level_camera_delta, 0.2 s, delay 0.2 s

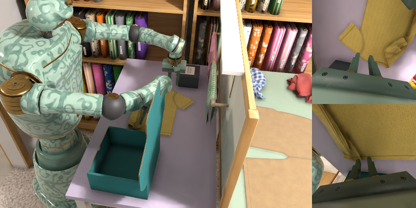R -52 905 890, -37 91 -20, 92 32 -24, 20. L 90 838 1113, 1 100 0, -99 1 16, 26. Base. Camera 944, 0 66 75, 100 0 0

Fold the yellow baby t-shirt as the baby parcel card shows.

R510476509499500482505 L500500500 B500500500
